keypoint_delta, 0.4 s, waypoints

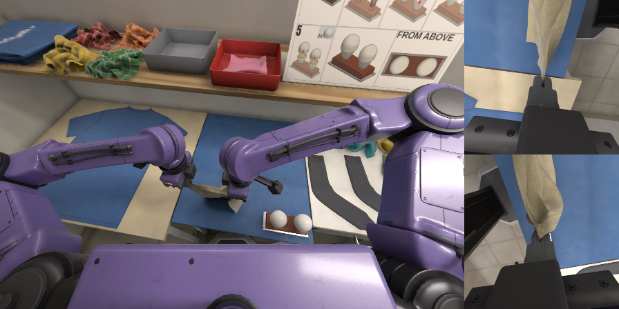R 21 473 161, 0 100 0, 20 0 98, 2. L -148 474 194, 0 100 0, -19 0 -98, 2. Base. Head 0 57. Camera 696, 0 84 54, 100 0 0

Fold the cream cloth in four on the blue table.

R500500500500500496501500505 L500500500500500496501500505 B500500500 E501500
